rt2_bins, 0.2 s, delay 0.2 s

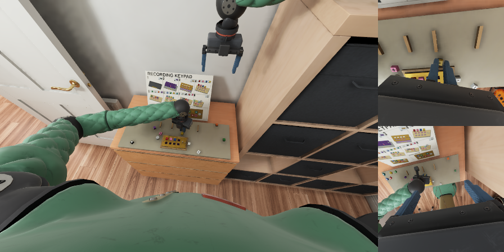R 637 -62 461, 0 0 -100, 0 -100 0, 110. L 582 91 58, 0 0 -100, -33 -94 0, 13. Camera 134 8 803, 54 5 -84, 10 -100 0

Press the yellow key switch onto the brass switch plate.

0 128 128 128 128 128 128 0 127 128 126 128 128 130 226
